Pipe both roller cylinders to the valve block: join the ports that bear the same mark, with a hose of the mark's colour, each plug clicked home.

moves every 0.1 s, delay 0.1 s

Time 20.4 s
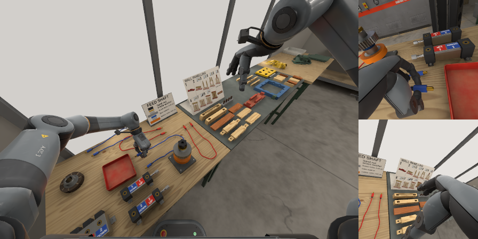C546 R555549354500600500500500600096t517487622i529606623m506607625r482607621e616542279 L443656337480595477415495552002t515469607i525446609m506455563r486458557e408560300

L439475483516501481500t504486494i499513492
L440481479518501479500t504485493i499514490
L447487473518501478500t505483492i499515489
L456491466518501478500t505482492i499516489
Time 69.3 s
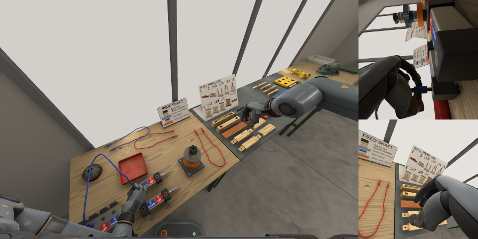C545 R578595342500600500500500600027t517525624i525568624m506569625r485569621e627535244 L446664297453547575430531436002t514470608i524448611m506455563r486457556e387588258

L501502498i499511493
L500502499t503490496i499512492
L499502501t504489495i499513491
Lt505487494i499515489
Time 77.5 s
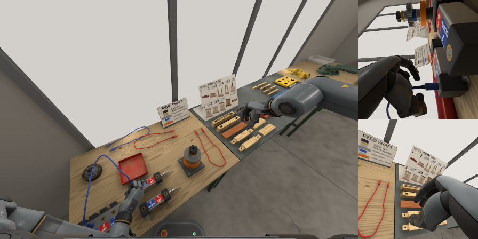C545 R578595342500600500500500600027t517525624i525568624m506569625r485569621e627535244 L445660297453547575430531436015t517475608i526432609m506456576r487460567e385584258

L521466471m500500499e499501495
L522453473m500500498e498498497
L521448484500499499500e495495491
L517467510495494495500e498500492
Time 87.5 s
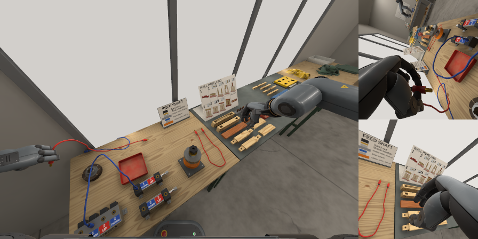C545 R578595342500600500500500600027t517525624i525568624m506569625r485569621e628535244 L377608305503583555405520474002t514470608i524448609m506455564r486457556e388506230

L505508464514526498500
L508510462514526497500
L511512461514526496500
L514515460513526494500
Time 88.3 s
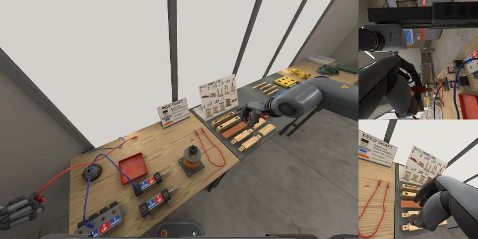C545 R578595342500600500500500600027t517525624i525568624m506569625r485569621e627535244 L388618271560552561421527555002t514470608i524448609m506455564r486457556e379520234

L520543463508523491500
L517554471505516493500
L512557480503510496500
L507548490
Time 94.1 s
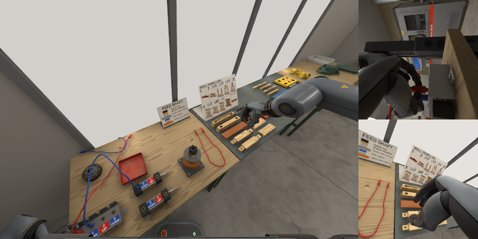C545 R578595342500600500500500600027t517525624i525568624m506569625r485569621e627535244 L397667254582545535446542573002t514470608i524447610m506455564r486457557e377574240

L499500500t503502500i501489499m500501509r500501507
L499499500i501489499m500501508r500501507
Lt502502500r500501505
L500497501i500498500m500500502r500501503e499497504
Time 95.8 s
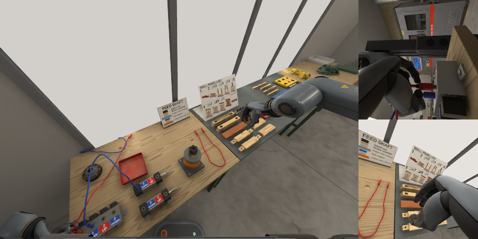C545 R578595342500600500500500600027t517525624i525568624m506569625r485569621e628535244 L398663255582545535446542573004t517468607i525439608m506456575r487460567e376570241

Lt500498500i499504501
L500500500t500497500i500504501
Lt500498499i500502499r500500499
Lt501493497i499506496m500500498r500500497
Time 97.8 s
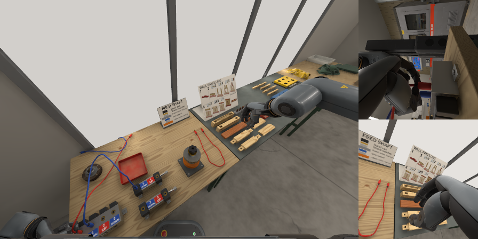C545 R578595342500600500500500600027t517525624i525568624m506569625r485569621e626535245 L397666256582546535446543572000t515460605i525443608m506455564r487458557e376574242

L500500501t503502500i500503498m500501504r500501503
L500497501t502511502i500494501m500500506r500501505
L500495501t502514503i501489501m500502509r500503507
L501494500t501514503i501489501m500501509r500502507
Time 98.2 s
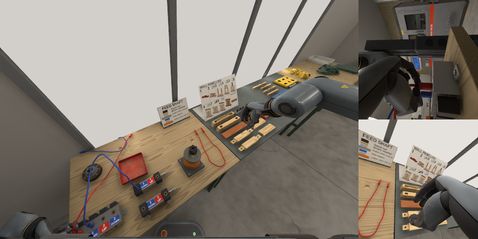C545 R578595342500600500500500600027t517525624i525568624m506569625r485569621e627535244 L398665256582546535445542573000t516463606i525442608m506456567r487459559e376571241

L501495499t501507501m500500508r500500505
L498494498t500502500i500498500m500499506r500499503
L493490496
L488480494i500501500m500499501
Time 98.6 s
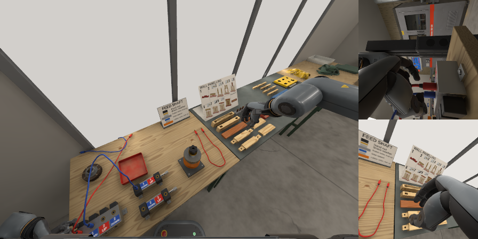C545 R578595342500600500500500600027t517525624i525568624m506569625r485569621e627535244 L397662255582545535446542573015t517476608i526431609m506457577r487460566e375569241

L484470492m500500498
L485458492m500500497
L488451493
L492457496
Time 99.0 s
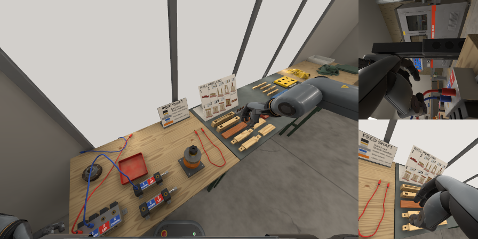C545 R578595342500600500500500600027t517525624i525568624m506569625r485569621e628535244 L391650252582546535446542573015t517475608i526432609m506456576r487460567e373557239

L496469498
L498484499
hold
hold
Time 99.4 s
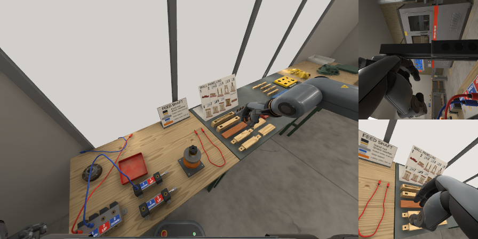C545 R578595342500600500500500600027t517525624i525568624m506569625r485569621e627535244 L389635251582546535446542573015t517475608i526432609m506456575r487460567e373545237

hold
hold
Lt500502503i500496505
Lt499512512i501485514
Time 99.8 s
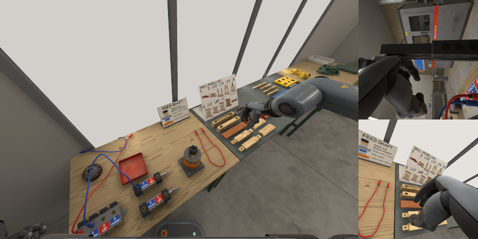C545 R578595342500600500500500600027t517525624i525568624m506569625r485569621e627535244 L389636251582545535446542573015t517475608i526432609m506456575r487460567e373545237

Lt499526515i502471515
Lt500529511i502471509
Lt501526503i502478501
Lt501515499
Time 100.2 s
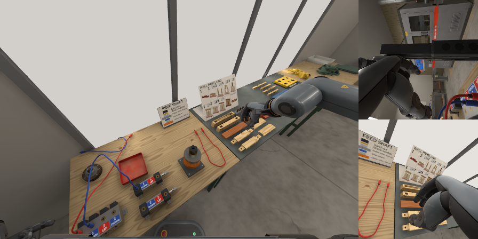C545 R578595342500600500500500600027t517525624i525568624m506569625r485569621e627535244 L389636251582545535446542573057t516502623i528401625m506456575r487460567e373545237

hold
Lt500503499
hold
hold
hold
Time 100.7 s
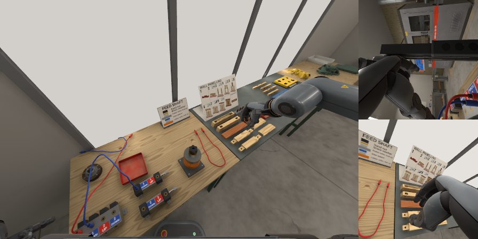C545 R578595342500600500500500600027t517525624i525568624m506569625r485569621e627535244 L389636251582545535446542573071t517512622i529395624m506456575r487460567e373545237

hold
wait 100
L500488502500497501500t500491502i499506501
L501476506499493503500t500485502i499512501
L501474512497486507500t500482502i499515501
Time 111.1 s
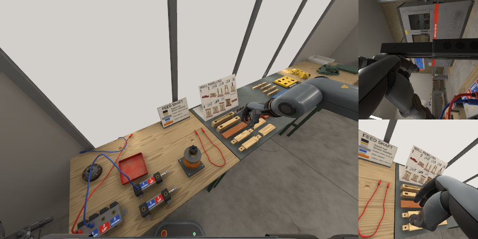C545 R578595342500600500500500600027t517525624i525568624m506569625r485569621e628535244 L389632252580546537443541571065t517509623i529398624m506456575r487460567e373543237

L502479517495478511500t500487500i499513500
L503483523493474512500t500489500i499513500
L503487528492474512500t500487500i499512500
L502490532491474511500t500484500i499512500
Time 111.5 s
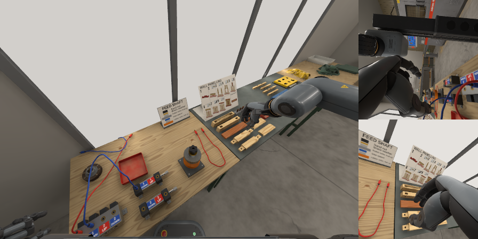C545 R578595342500600500500500600027t517525624i525568624m506569625r485569621e627535244 L389624261557561555418535545039t517492624i527416625m506456575r487460567e377525235

L501491536490473510500t500488500i499512500e516469491
L502493538489473509500t500492500i499512500
L503495540489474508500t500494500i500505500
L503496541488474507500t500499500i500504500
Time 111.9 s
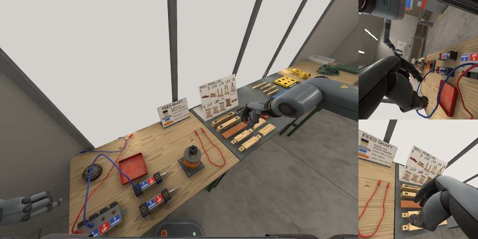C545 R578595342500600500500500600027t517525624i525568624m506569625r485569621e627535244 L389621277523577560403525504018t517478624i526430625m506456575r487460567e384511232

L502498543487474506500t500498500
L502500544487474505500t500497499i499506499m500500499
L502501545487474503500t500498500i500501500
L502502545486474502500t500499500
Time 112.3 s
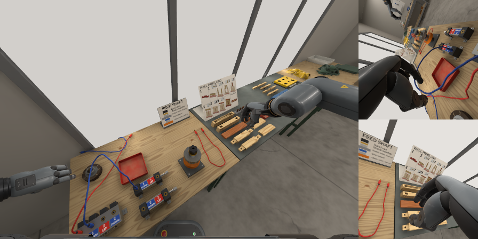C545 R578595342500600500500500600027t517525624i525568624m506569625r485569621e627535244 L389621296494588547408514463013t517475623i525434625m506456575r487460567e389504229

L502503546486474501500
L502504546486474500500m500500501
L501505544486475499500
L500505537489479498500
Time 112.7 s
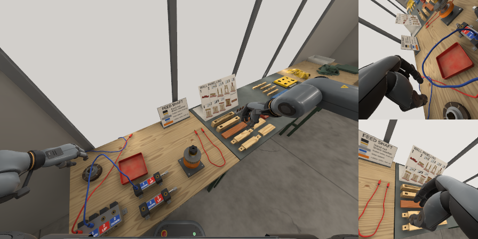C545 R578595342500600500500500600027t517525624i525568624m506569625r485569621e627535244 L389623314480596522429502429013t517474624i525433625m506456575r487460567e386508231

L499505530491483498500
L498505527493484498500
L500507530492483497500e489523517
L501509536491479496500
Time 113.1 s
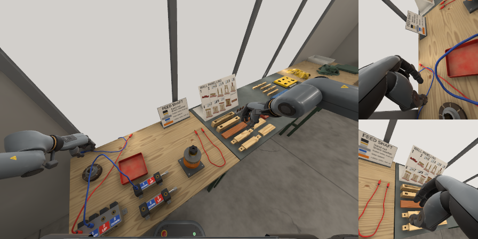C545 R578595342500600500500500600027t517525624i525568624m506569625r485569621e627535244 L389626326480598503451493413014t517474624i525433625m506456575r487460567e383513240

L502512538489476493500
L498514539490475492500
L499518535490475491500
L501522533491475491500
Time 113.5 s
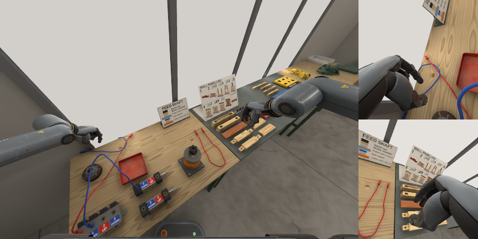C545 R578595342500600500500500600027t517525624i525568624m506569625r485569621e628535244 L390631341495598482483481403014t517474624i525433625m506456575r487460567e374543243

L502526530492474490500
L502530526493474489500
L500537521494475489500
L499546515496475489500
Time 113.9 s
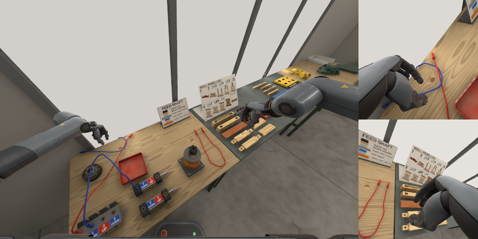C545 R578595342500600500500500600027t517525624i525568624m506569625r485569621e627535244 L391643353521594472517468407014t517474624i525433625m506456575r487460567e377566254

L499549510498479491500
L499543505499488495500
L500529502
L500513500
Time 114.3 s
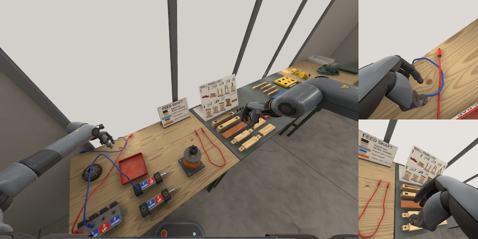C545 R578595342500600500500500600027t517525624i525568624m506569625r485569621e628535244 L392663356539589475535461415014t517474624i525433625m506456575r487460567e384580261

hold
hold
hold
hold
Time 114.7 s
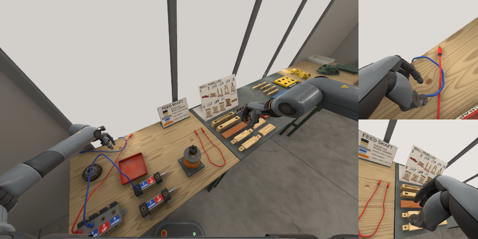C545 R578595342500600500500500600027t517525624i525568624m506569625r485569621e627535244 L392664356538589476535462415014t517474624i525433625m506456575r487460567e385582261

L501502499503500499500
L502504497506501498500
L503508493508502497500
L504512491509503497500
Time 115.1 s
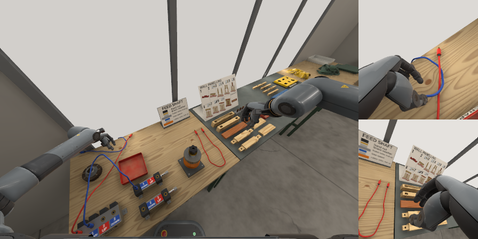C545 R578595342500600500500500600027t517525624i525568624m506569625r485569621e627535244 L392666356539590480533466412014t517474624i525433625m506456575r487460567e384582259

L504517492506502498500
L504520494
L502519497
L501514499
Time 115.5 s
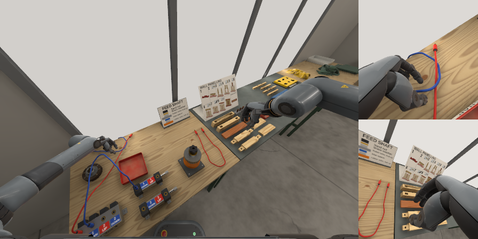C545 R578595342500600500500500600027t517525624i525568624m506569625r485569621e628535244 L394673353541590486530471409014t517474624i525433625m506456575r487460567e385585255

L501507500
hold
hold
hold
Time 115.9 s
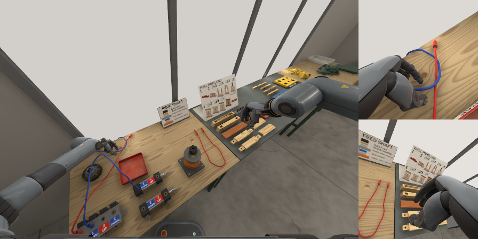C545 R578595342500600500500500600027t517525624i525568624m506569625r485569621e627535244 L394676353541590486531471409014t517474624i525433625m506456575r487460567e386587256

L500499500t500497500i500503500
L500498499t500495500i500505500
Lt500495500
Lt500495500i500505500
Lt500495500i500505500
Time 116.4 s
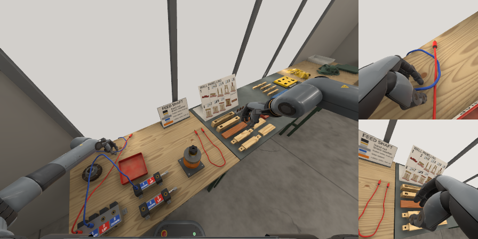C545 R578595342500600500500500600027t517525624i525568624m506569625r485569621e627535244 L394676352541590486530471409008t517471624i525437625m506456575r487460567e386587255

Lt500495500i500505500
Lt500495500i500505500
Lt500495500i500505500
Lt500495500i500505500
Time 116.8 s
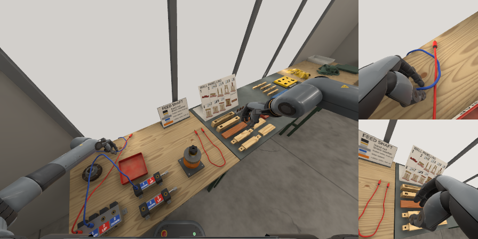C545 R578595342500600500500500600027t517525624i525568624m506569625r485569621e627535244 L394676352541590486531471409000t517465624i524442625m506456575r487460567e386587255

Lt500495500i500506500
Lt500493499i500507499
Lt499492499i499508498
Lt500493499i500505499
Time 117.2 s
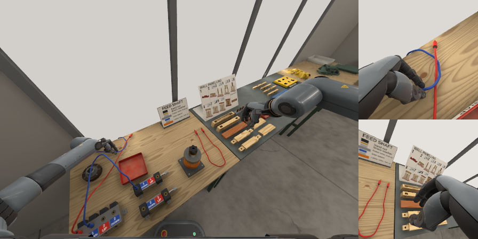C545 R578595342500600500500500600027t517525624i525568624m506569625r485569621e627535244 L394676352541590486531471409000t517463625i524445626m506456575r487460567e386587255

Lt500489497i499510497m500500499r500500499
Lt502483495i499516494m500500497r500500497
Lt502480493i499519492
Lm500500497r500500497
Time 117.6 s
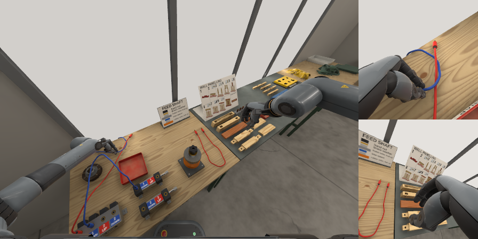C545 R578595342500600500500500600027t517525624i525568624m506569625r485569621e627535244 L394676352541590486531471409000t517463625i524446626m506456574r487460566e386587255

Lm500500497r500500497
Lm500500497
Lm500500497r500500497
Lm500500497r500500497
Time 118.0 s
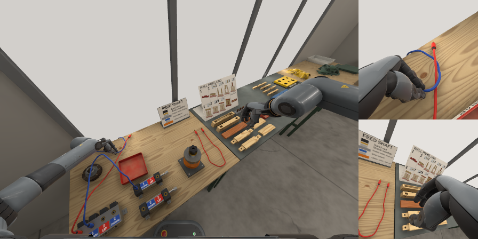C545 R578595342500600500500500600027t517525624i525568624m506569625r485569621e627535244 L394676352541590486531471409000t516464625i524450625m506456570r487459562e386587255

Lm500500497
L501498500m500500497r500499497e498496501
L503495500m500500497
L504492500m500500497
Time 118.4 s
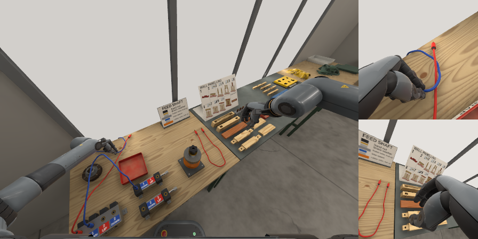C545 R578595342500600500500500600027t517525624i525568624m506569625r485569621e627535244 L394675352541590486531471409000t516464625i524450625m506456567r487459559e386586255

L504491499r500499499
L503493499m500499498
Lr500499499
L501499500
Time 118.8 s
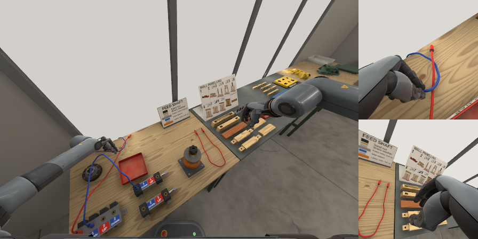C545 R578595342500600500500500600027t517525624i525568624m506569625r485569621e627535244 L396672352541590486531472409000t515464625i524450625m506456564r487458557e384585254

hold
hold
hold
L504496501
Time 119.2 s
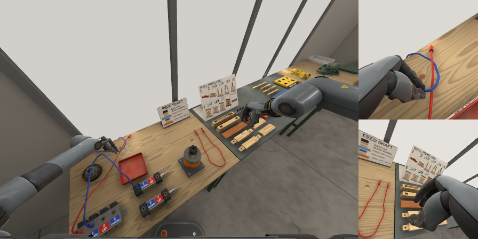C545 R578595342500600500500500600027t517525624i525568624m506569625r485569621e627535244 L396672352541590486531471409000t515464625i524450625m506455563r486457556e384585254

L508492502
L513488503
L517486503
L520487503
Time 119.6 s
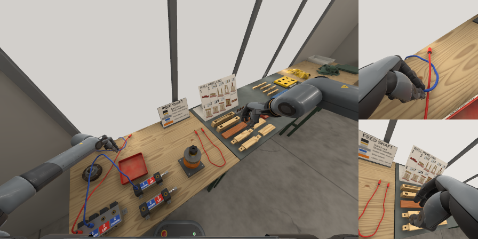C545 R578595342500600500500500600027t517525624i525568624m506569625r485569621e628535244 L399669353541590486531472409000t515464625i524450625m506455563r486457556e384584254

L521490503
L522493503500499499500
L523494502
L523495501500499500500
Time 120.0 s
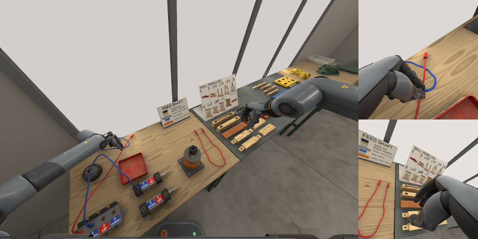C545 R578595342500600500500500600027t517525624i525568624m506569625r485569621e627535244 L408664354541590486531471409000t515464625i524450625m506455563r486457556e384584254

L523496501500499500500
L524496501500498500500
L523496501
L519498501500499499500
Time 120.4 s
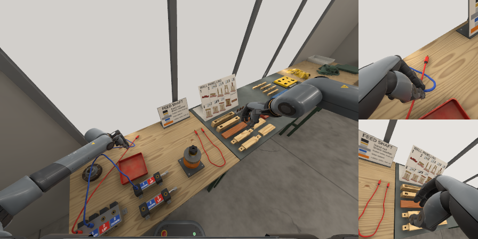C545 R578595342500600500500500600027t517525624i525568624m506569625r485569621e627535244 L418662355542590487534472410000t515464625i524450625m506455563r486457556e385586254

L513498500500499499500
L507499500
hold
hold
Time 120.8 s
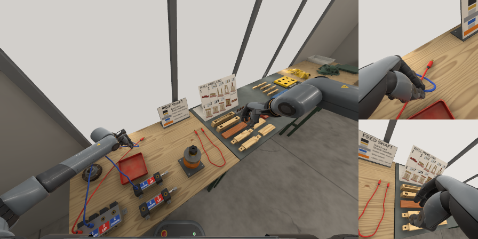C545 R578595342500600500500500600027t517525624i525568624m506569625r485569621e627535244 L424662355542590487535471411000t515464625i524450625m506455563r486457556e387588254

hold
hold
hold
L506499499500499500500
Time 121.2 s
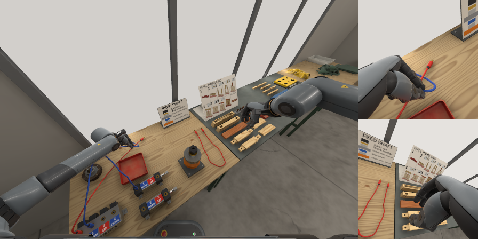C545 R578595342500600500500500600027t517525624i525568624m506569625r485569621e627535244 L424662355542590488534471411000t515464625i524450625m506455563r486457556e387588255

L514498499
L521497499500498500500
L526496500500497500500e506506504
L529497499500497500500
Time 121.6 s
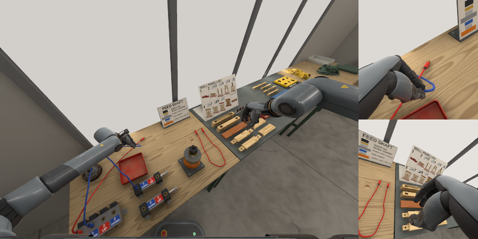C545 R578595342500600500500500600027t517525624i525568624m506569625r485569621e628535244 L429661355543590488536471411000t515464625i524450625m506455563r486457556e388590255

L529497499500498500500
L528497498500498500500
L527497499500498500500
L528497499500498500500
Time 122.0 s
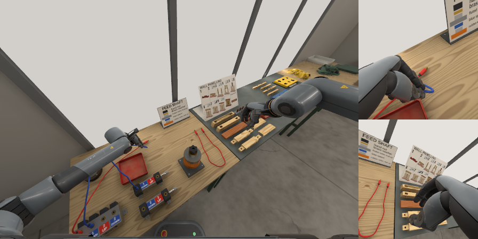C545 R578595342500600500500500600027t517525624i525568624m506569625r485569621e627535244 L442660355543590490540471413000t515463625i524450625m506455563r486457556e392594256

L528497500500498500500t504479493i499513494
L528496501
L528496500
L528496500e511506510
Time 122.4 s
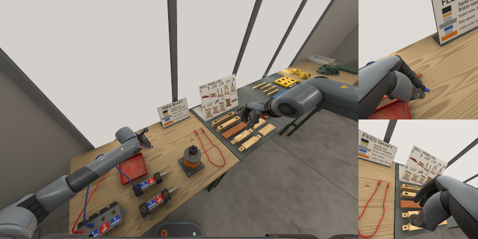C545 R578595342500600500500500600027t517525624i525568624m506569625r485569621e627535244 L454659355543590491542471414000t514463625i524453624m506455563r486457556e397599259

L527496501e511505511
L522497500e510505508
L515498500500499500500e507504506
L509499500e504502503
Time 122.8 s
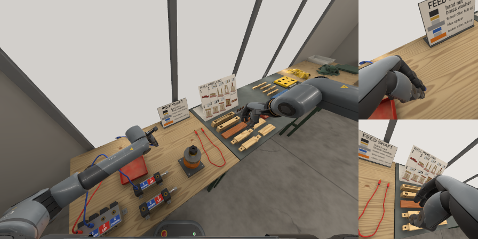C545 R578595342500600500500500600027t517525624i525568624m506569625r485569621e627535244 L465657355543590491542472414000t514463625i523453624m506455563r486457556e402601263

hold
hold
hold
hold
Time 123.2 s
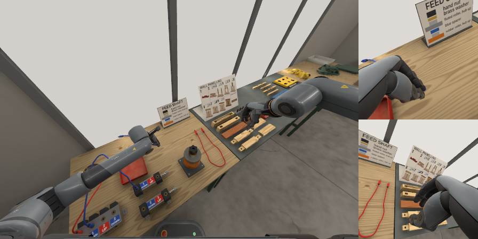C545 R578595342500600500500500600027t517525624i525568624m506569625r485569621e627535244 L467657355543590492543471414000t514463625i523453624m506455563r486457556e403602264

hold
hold
L505500502
L512500505
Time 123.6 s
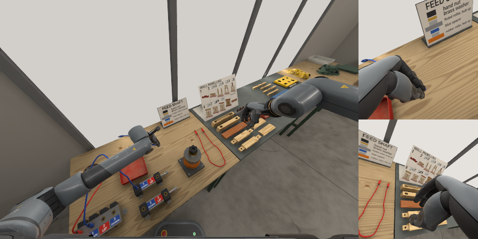C545 R578595342500600500500500600027t517525624i525568624m506569625r485569621e627535244 L467657355543590492543471414000t514463625i523453624m506455563r486457556e403602264

L519499509
L523499511500499500500
L525499511500498500500
L525500510500497500500
